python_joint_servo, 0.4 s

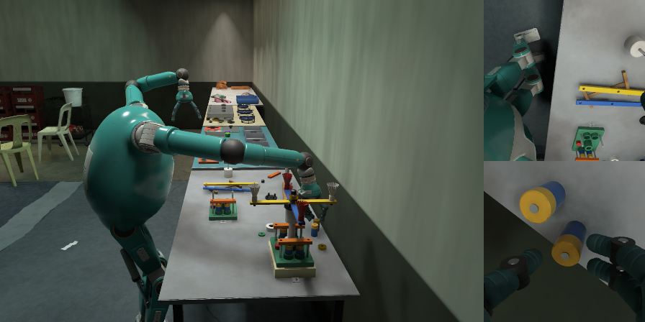R joints 79 66 -76 52 84 -67 -103, 612 -522 860, 19 -19 -96, -32 91 -25, 37, tips 0 -27 145, 12 26 146, -12 27 146. L joints 113 112 -75 120 -54 96 23, 316 347 1133, 1 -20 -98, 97 -25 6, 126, tips 0 75 145, 12 -74 147, -12 -74 147. Torso joints 464. Base. Camera -191 -1666 1506, 37 88 -29, 92 -38 1
right.servo_j([1.386, 1.151, -1.322, 0.914, 1.475, -1.169, -1.806])
right.gripper.move(0.037)
right.move_thumb(0.000, -0.027, 0.145)
right.move_index(0.012, 0.026, 0.146)
right.move_middle(-0.012, 0.027, 0.146)
left.servo_j([1.966, 1.958, -1.301, 2.100, -0.934, 1.670, 0.393])
left.gripper.move(0.126)
left.move_thumb(0.000, 0.075, 0.145)
left.move_index(0.012, -0.074, 0.147)
left.move_middle(-0.012, -0.074, 0.147)
torso.move(0.464)
base.move(0.000, 0.000, 0.000)

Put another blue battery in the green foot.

right.servo_j([1.367, 1.131, -1.321, 0.891, 1.466, -1.142, -1.810])
right.gripper.move(0.024)
right.move_thumb(0.000, -0.019, 0.145)
right.move_index(0.012, 0.020, 0.146)
right.move_middle(-0.012, 0.021, 0.146)
